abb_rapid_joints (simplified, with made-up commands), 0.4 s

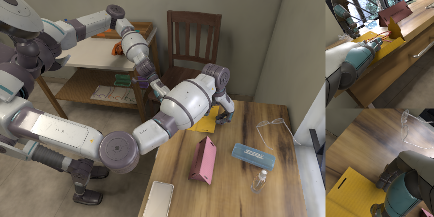R joints 111 17 -71 70 63 -92 58, 877 7 795, -43 9 -90, 89 -16 -44, 39, tips 21 29 153, 30 87 154, 6 89 155. L joints 109 66 -101 125 36 -25 55, 635 132 709, 10 -31 -95, -80 54 -26, 35, tips 73 -128 91, 37 -178 119, 5 -190 126. Torso joints 291. Base. Camera 766 -667 1548, -12 69 -71, 99 8 -10
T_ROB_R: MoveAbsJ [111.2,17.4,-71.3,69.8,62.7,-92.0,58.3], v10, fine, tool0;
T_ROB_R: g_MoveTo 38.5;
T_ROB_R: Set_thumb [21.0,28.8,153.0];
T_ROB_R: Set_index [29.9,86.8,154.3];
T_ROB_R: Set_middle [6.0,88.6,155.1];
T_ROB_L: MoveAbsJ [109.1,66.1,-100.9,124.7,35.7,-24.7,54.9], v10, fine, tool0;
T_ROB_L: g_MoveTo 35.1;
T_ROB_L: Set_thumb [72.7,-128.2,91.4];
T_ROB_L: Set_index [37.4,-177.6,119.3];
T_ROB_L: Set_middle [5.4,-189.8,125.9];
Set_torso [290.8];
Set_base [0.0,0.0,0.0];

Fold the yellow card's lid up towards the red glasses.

T_ROB_R: MoveAbsJ [111.9,20.9,-71.6,81.3,60.8,-94.0,64.8], v150, fine, tool0;
T_ROB_R: g_MoveTo 46.5;
T_ROB_R: Set_thumb [20.9,22.3,153.0];
T_ROB_R: Set_index [29.9,92.6,154.5];
T_ROB_R: Set_middle [6.0,89.7,152.0];
T_ROB_L: MoveAbsJ [111.7,64.7,-103.6,123.6,41.1,-26.1,52.3], v30, fine, tool0;
T_ROB_L: g_MoveTo 20.1;
T_ROB_L: Set_thumb [72.3,-128.5,91.3];
T_ROB_L: Set_index [37.3,-176.7,119.4];
T_ROB_L: Set_middle [2.2,-179.0,136.5];
Set_torso [291.7];
Set_base [0.1,0.0,0.0];
